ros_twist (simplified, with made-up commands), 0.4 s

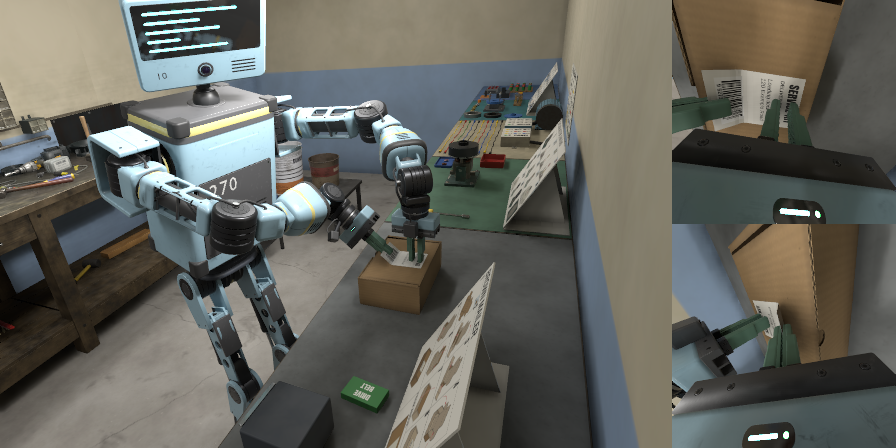R 495 128 979, 74 19 -64, -63 -15 -77, 0. L 571 147 973, 0 1 -100, 99 15 0, 12. Base. Camera 1061 -731 1548, -59 69 -42, 78 61 -9

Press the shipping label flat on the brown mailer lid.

right_twist: {linear: {x: 0.000, y: 0.000, z: 0.000}, angular: {x: 0.00, y: 0.00, z: 0.00}}
right_gripper: {position: 0.014}
left_twist: {linear: {x: -0.001, y: 0.002, z: -0.002}, angular: {x: 0.00, y: 0.00, z: 0.00}}
left_gripper: {position: 0.013}
cmd_vel: {linear: {x: 0.000, y: 0.000}, angular: {z: 0.000}}
